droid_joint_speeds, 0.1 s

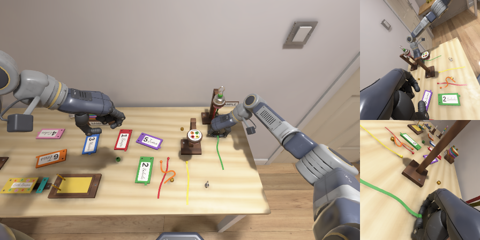R joints 31 60 -75 42 97 -72 -89, 568 -177 -2, 0 1 -100, 4 100 1, 0, tips 18 35 106, 19 56 107, 7 44 65, -10 41 58, -21 40 53. L joints 64 70 -53 114 98 -96 -18, 383 197 296, 0 0 -100, -43 90 0, 11, tips 17 -29 106, 18 -65 108, 6 -43 75, -10 -40 66, -22 -39 59. Torso joints 559. Base. Head 0 49. Camera 112 0 657, 65 0 -76, 0 -100 0

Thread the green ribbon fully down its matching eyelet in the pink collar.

[0.38, 0.03, -0.03, 0.53, -0.10, -0.16, 0.25, 1.00, -0.002, 0.010, 0.002, 0.000, 0.000, 0.000, 0.001, 0.010, -0.011, 0.000, 0.000, 0.000, 0.000, 0.000, 0.000, 0.00, 0.00, 0.00, 0.00, 0.00, 0.00, 0.00, 0.88, 0.000, 0.000, 0.000, 0.000, 0.000, 0.000, 0.000, 0.000, 0.000, 0.000, 0.000, 0.000, 0.000, 0.000, 0.000, 0.000, 0.000, 0.000, 0.00, 0.00, 0.00]
